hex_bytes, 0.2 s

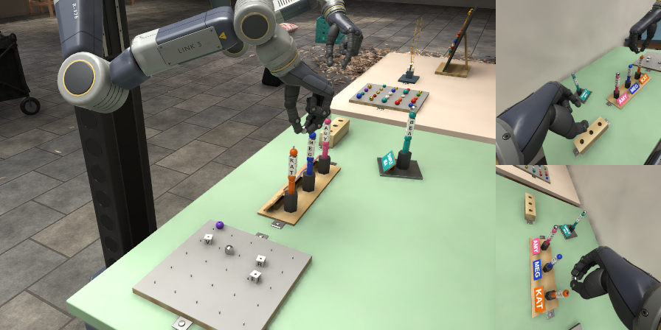R 110 312 755, -1 100 0, 93 1 36, 7, tips 15 34 124, 23 57 125, 6 56 126, -10 42 59, -21 41 54. L 241 282 1130, -21 91 -36, -63 15 76, 18, tips 15 -23 124, 15 -71 126, 6 -43 74, -10 -40 66, -21 -39 59. Base. Camera 487, 0 47 88, 100 0 0

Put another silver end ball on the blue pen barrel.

91A97E8387F77F573DFFF8008008008008008008008008008008008008008008007FC8017FF800800800CFB800800800800800800800800800800800800800800800800800800
